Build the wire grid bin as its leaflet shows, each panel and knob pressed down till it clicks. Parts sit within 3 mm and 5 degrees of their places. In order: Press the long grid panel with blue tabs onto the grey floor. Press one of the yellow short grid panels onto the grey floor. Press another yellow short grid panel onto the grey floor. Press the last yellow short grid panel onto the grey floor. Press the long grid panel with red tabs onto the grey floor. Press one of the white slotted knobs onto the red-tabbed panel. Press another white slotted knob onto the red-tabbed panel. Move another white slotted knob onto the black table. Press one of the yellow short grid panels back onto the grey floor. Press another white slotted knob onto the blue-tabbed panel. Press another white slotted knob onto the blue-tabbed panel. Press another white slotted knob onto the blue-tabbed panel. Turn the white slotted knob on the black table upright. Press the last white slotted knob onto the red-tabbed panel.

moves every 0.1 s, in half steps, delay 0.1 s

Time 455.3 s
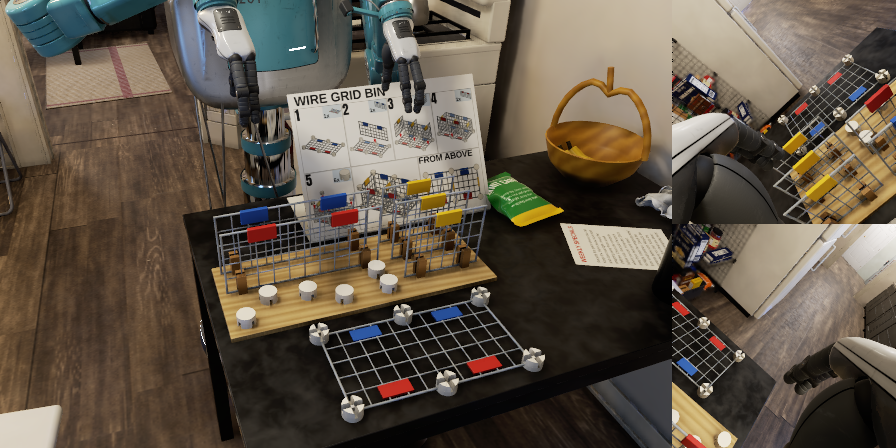C533 R466584463500600500536500407096t515488623i521606624m504606625e388559487 L531601519500600500464500593096t515512623i521394624m504394625e529608587

hold
Le526496503
Le566486505
Le594474504
Le600464505
Le597456501
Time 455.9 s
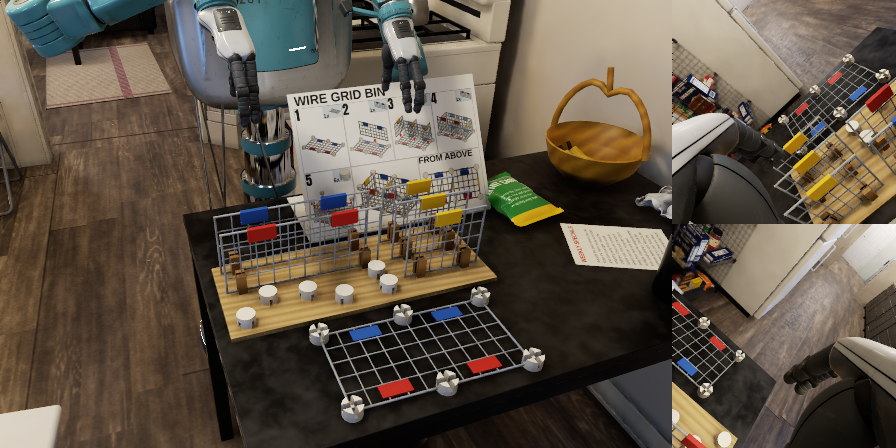C533 R466584463500600500536500407096t515488623i521606624m504606625e388559487 L531601519501600500464500593096t515512623i521394624m504394625e541605587

Le592450499
Le587444495
Le583438494
Le576432491
Le567430490
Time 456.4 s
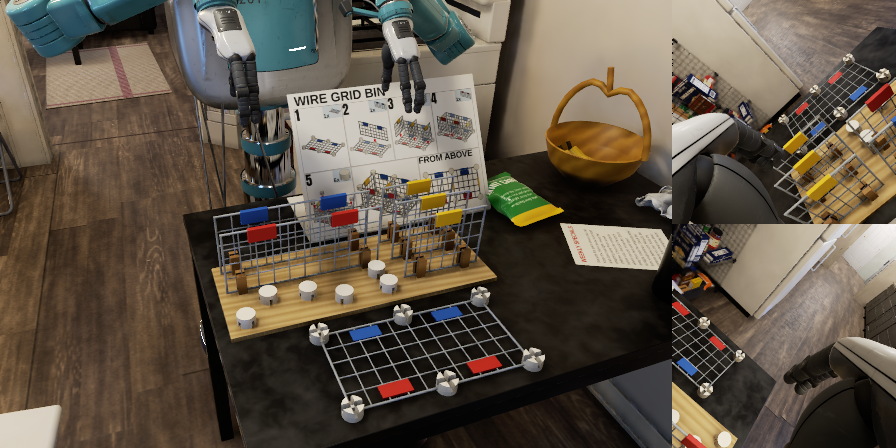C533 R466584463500600500536500407096t515488623i521606624m504606625e388559487 L531601519501600500464500593096t515512623i521394624m504394625e564592587

Le560428488
Le554426486
Le546426485
Le540428485
Le531430484
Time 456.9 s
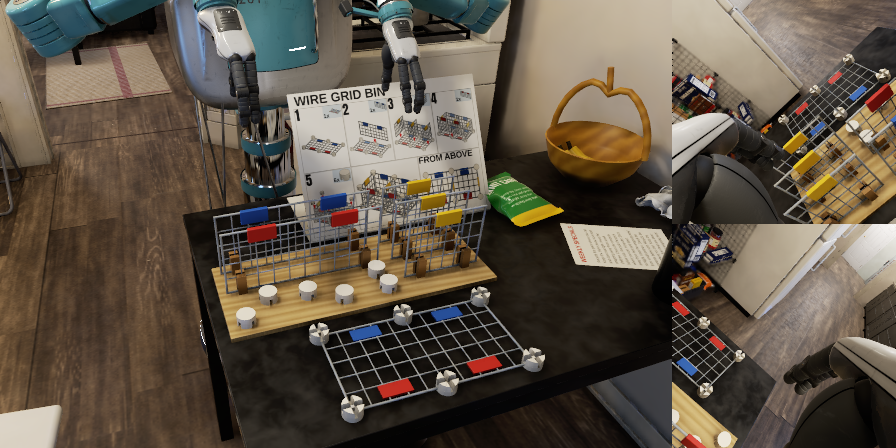C533 R466584463500600500536500407096t515488623i521606624m504606625e388559487 L531601519501600500464500593096t515512623i521394624m504394625e580573583

Le527430484
Le521432484
Le517434483
Le513434481
Le507434479
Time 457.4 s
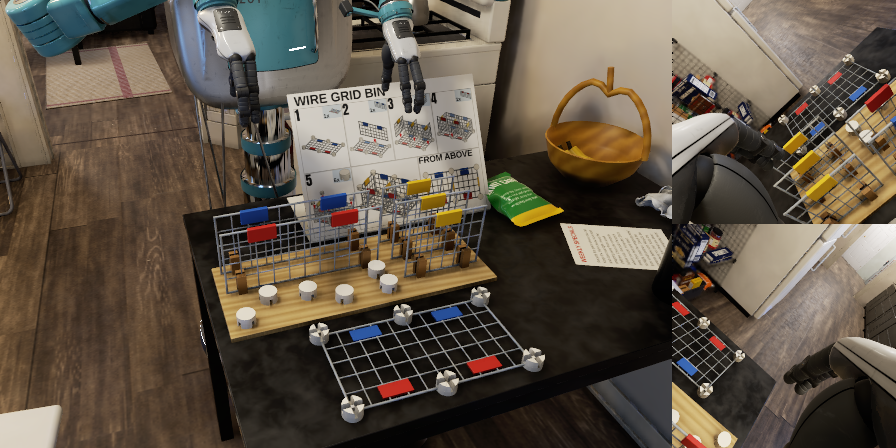C533 R466584464500600500536500407096t515488623i521606624m504606625e388559487 L531601519500600500464500593096t515512623i521394624m504394625e586555579

Le504442482
hold
hold
hold
hold
R499522508502500494500t500505501i500495501m500494500 L489514490499500502500t500495501i500505501m500506500
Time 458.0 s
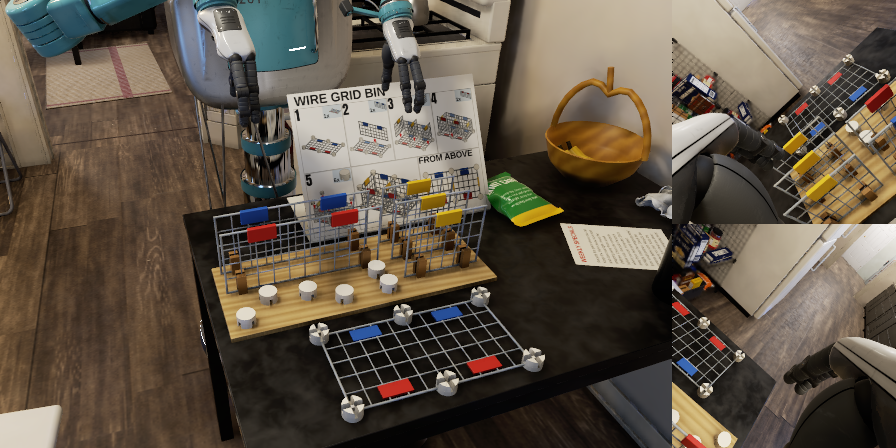C533 R466584463500600500536500407096t515488623i521606624m504606625e388559487 L531601519500600500464500593096t515512623i521394624m504394625e588545576

R498546518505500487500t500511501i500489501m500489500 L477526475498500506500t500489501i500511501m500511500
R494570530508502477500t500511501i500488501m500488500 L460536458496500511500t500489501i500512501m500512500e479522458
R493582538510502472500t500512500i500488500m500488500 L450540446495500513500t500488500i500512500m500512500
R494594540510502472500t500512500i500489500m500488500 L442540438495500515500t500488500i500511500m500512500
R494598534509500476500t500512500i500489500m500488500 L440540438494502517500t500488500i500511500m500512500
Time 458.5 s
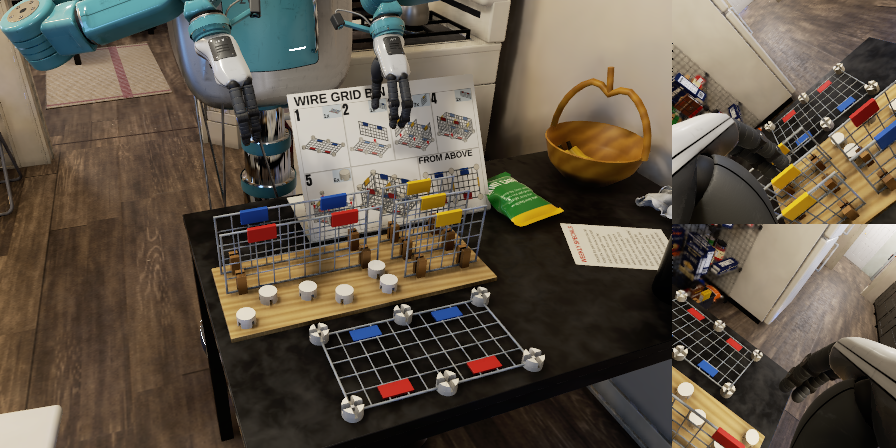C533 R466596469514599505535500406077t515500624i521592626m504593625e379567494 L524608511494600498464499593077t515500624i521408626m504407625e583549568

R496600522506500483500t500513500i500489500m500488500 L440540436492502516500t500487500i500511500m500512500
R499596508t500511500i500489500m500488500e484530532 L440542436492500516500t500489500i500511500m500512500e458534457
R499580502t500510500i500488500m500488500 L442542438493500514500t500490500i500512500m500512500
R500556500t500509500i500494500m500495500 L446540442493500514500t500491500i500506500m500505500
R499530502t500502500i500495500m500495500 L459534455496500511500t500498500i500505500m500505500
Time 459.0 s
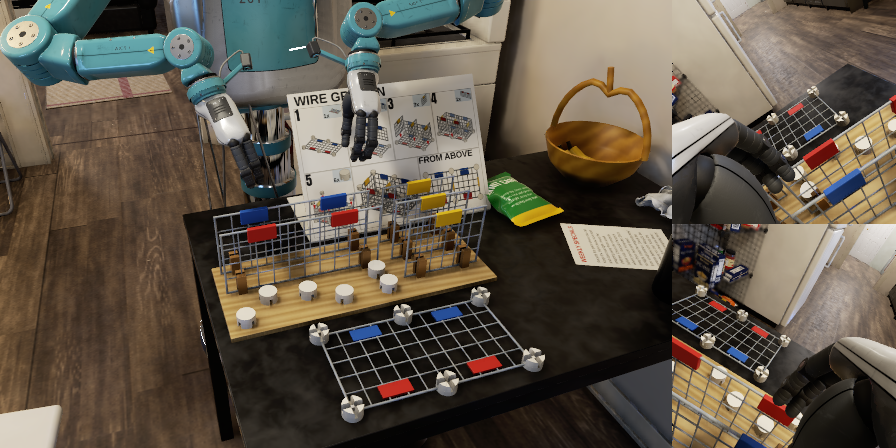C533 R466621474526596510535500406041t515518624i521574626m504574625e372577504 L508619494480598493465499594041t515482624i521426626m504426625e573559556

R500510500t500503500 L472528471497500508500t500497500
Rt500502499i500496499 L486516484t500498499i500504499m500502499
Rt501513498i500491498m500496499 Lt501487498i500509498m500504499
Rt500502500i500498500m500499500 L503500499497500501500t500498500i500502500m500501500
Rt501508498i500496499m500497499 L502500501t500492498i500505499m500503499
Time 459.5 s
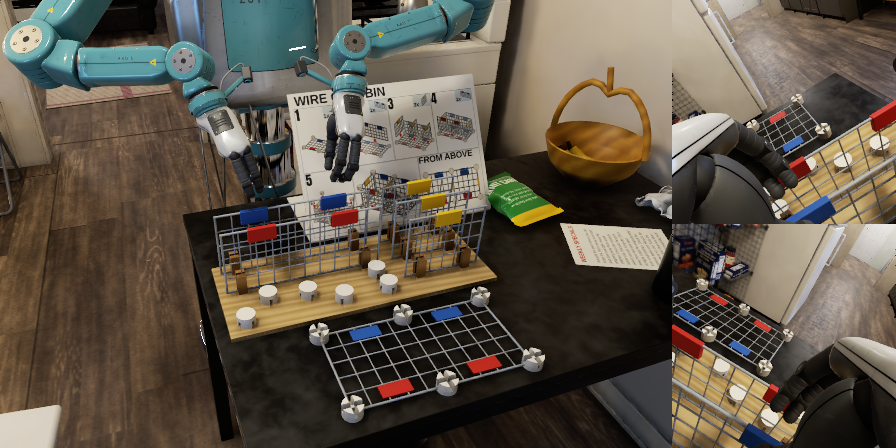C533 R466624474526596510535500406027t515525624i521567625m504569625e372578505 L501624487474596491465499594028t515475624i521433625m504431625e567564552

Rt499495501i500505501m500502500 Lt499505501i500495501m500498501
B503499500
Lm500498501 B509498500
B513497500
Rt500499500 B510498500
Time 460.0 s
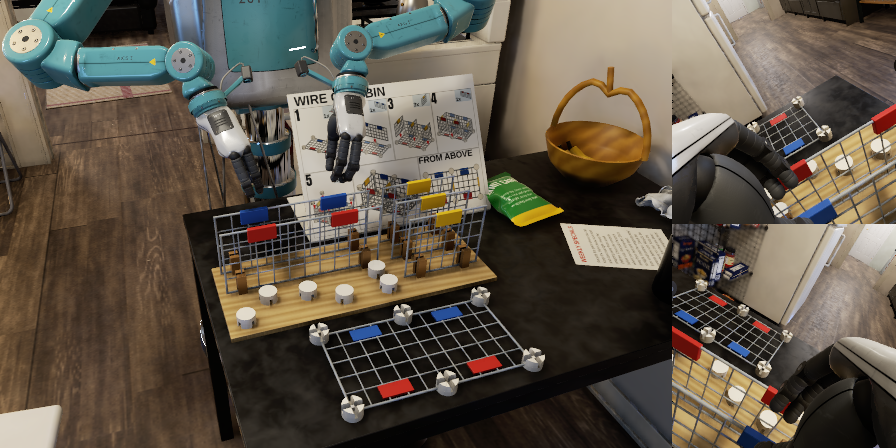C533 R466624473526596509535500406029t515525624i521569625m504569625e372578503 L501624486474596490465500594029t515475624i521431625m504431625e567564551

hold
hold
hold
hold
hold
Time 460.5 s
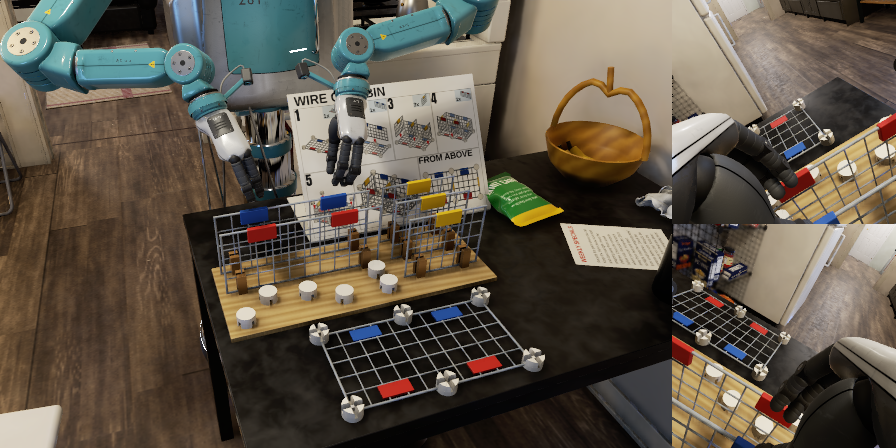C533 R466624470526596509535500406030t515524624i521569625m504570625e372578501 L502624483474596490465500594030t515476624i521431625m504431625e568564548

hold
hold
hold
hold
R500498500e499506496 L500498500e503504497
